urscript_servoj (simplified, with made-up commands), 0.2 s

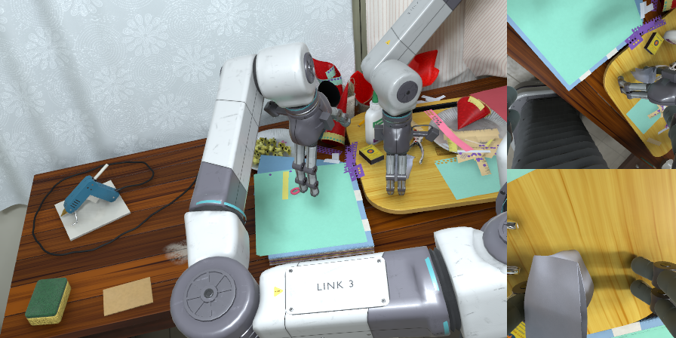R joints -49 138 34 113 -81 50 124, 456 -209 49, 0 0 -100, -40 92 0, 71, tips 0 -45 145, 12 43 147, -12 43 146. L joints 91 37 -69 105 -87 86 -23, 488 13 258, 0 -37 -93, 0 -93 37, 126, tips 0 75 145, 12 -74 147, -12 -74 147. Torso joints 178. Camera 24 723 917, 53 -58 -62, -80 -58 -14
right: servoj([-0.8466, 2.4141, 0.5968, 1.9784, -1.4183, 0.8761, 2.1695])
right: rq_move(112)
right: set_thumb([0.000, -0.045, 0.145])
right: set_index([0.012, 0.043, 0.147])
right: set_middle([-0.012, 0.043, 0.146])
left: servoj([1.5825, 0.6400, -1.1959, 1.8295, -1.5141, 1.5050, -0.4095])
left: rq_move(0)
left: set_thumb([0.000, 0.075, 0.145])
left: set_index([0.012, -0.074, 0.147])
left: set_middle([-0.012, -0.074, 0.147])
set_torso([0.178])

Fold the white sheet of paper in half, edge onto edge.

right: servoj([-0.8465, 2.4204, 0.5995, 1.9816, -1.4175, 0.8753, 2.1776])
right: rq_move(97)
right: set_thumb([0.000, -0.049, 0.145])
right: set_index([0.012, 0.048, 0.147])
right: set_middle([-0.012, 0.048, 0.146])
